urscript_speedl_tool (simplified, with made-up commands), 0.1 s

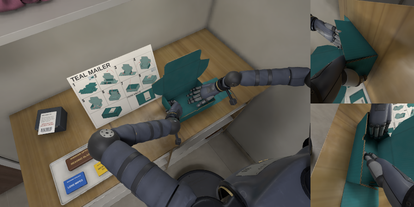R 281 853 522, 15 97 21, -98 17 -8, 24, tips 56 104 74, 27 144 96, 8 142 113, -18 145 98, -40 123 85. L 63 844 448, -48 68 56, -83 -13 -55, 7, tips 16 -42 124, 21 -65 125, 4 -65 125, -12 -67 121, -28 -62 109. Base. Camera 870, -1 86 50, 100 1 0

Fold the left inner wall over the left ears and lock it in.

right: speedl(in_tool([0.022, -0.040, 0.056, 0.00, 0.00, 0.00]), a=5)
right: rq_move(225)
right: set_thumb([0.000, 0.000, 0.000])
right: set_index([0.000, 0.000, 0.000])
right: set_middle([-0.005, 0.021, -0.010])
right: set_ring([0.000, 0.000, 0.000])
right: set_little([0.000, 0.000, 0.000])
left: speedl(in_tool([0.071, 0.026, 0.065, 0.03, -0.25, 0.05]), a=5)
left: rq_move(255)
left: set_thumb([0.000, 0.000, 0.000])
left: set_index([0.000, 0.000, 0.000])
left: set_middle([0.000, 0.000, 0.000])
left: set_ring([0.000, 0.000, 0.000])
left: set_little([0.000, 0.000, 0.000])
set_base([0.000, 0.000, 0.00])
